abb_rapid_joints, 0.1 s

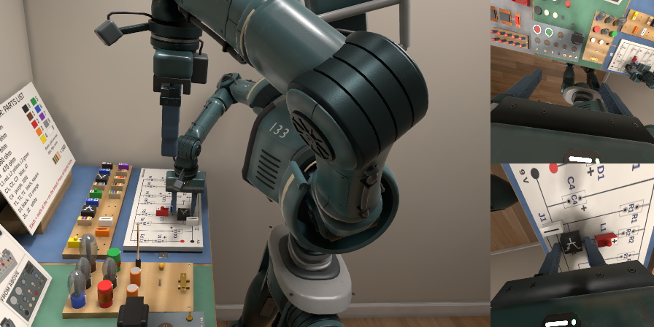R joints 62 74 -98 132 60 -70 -26, 279 -281 56, 0 0 -100, 100 0 0, 45. L joints 153 41 -110 107 -39 100 -117, 313 161 502, 0 0 -100, 0 -100 0, 110. Torso joints 502. Base. Camera 299 684 724, -17 -87 -45, -98 13 13
T_ROB_R: MoveAbsJ [62.5,74.3,-98.3,132.1,59.7,-70.5,-26.2], vmax, fine, tool0;
T_ROB_R: g_MoveTo 44.6;
T_ROB_L: MoveAbsJ [153.3,40.5,-110.0,107.4,-39.1,99.8,-117.3], vmax, fine, tool0;
T_ROB_L: g_MoveTo 110.0;
Set_torso [502.2];
Set_base [0.0,0.0,0.0];

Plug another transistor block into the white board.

T_ROB_R: MoveAbsJ [66.8,73.2,-94.2,129.5,67.3,-74.6,-30.2], vmax, fine, tool0;
T_ROB_R: g_MoveTo 47.6;
T_ROB_L: MoveAbsJ [153.2,40.4,-110.1,107.1,-39.1,99.8,-117.4], vmax, fine, tool0;
Set_base [-0.1,0.0,0.0];
